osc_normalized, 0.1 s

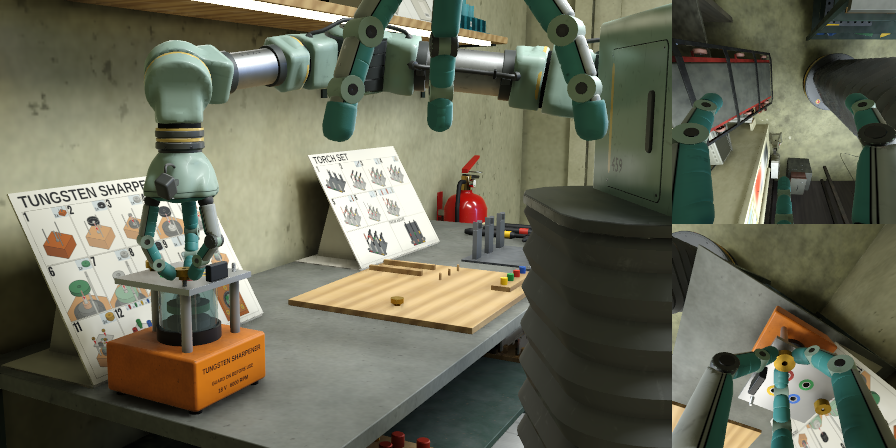R 621 -115 185, 0 0 -100, 87 -49 0, 18, tips 0 -16 145, 13 11 145, -17 6 146. L 345 359 387, 0 0 -100, 0 -100 0, 142, tips 0 82 147, 71 -41 147, -71 -41 147. Base. Camera 411 849 397, 2 -99 -16, -100 -2 0

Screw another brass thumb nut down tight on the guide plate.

[0.000, 0.000, 0.000, 0.000, 0.000, 0.000, 0.97, 0.000, 0.000, 0.000, 0.000, 0.000, 0.000, 0.000, 0.000, 0.000, 0.000, 0.000, 0.000, 0.000, 0.000, 0.000, -1.00, 0.000, 0.000, 0.000, 0.000, 0.000, 0.000, 0.000, 0.000, 0.000, 0.000, 0.000, 0.000]
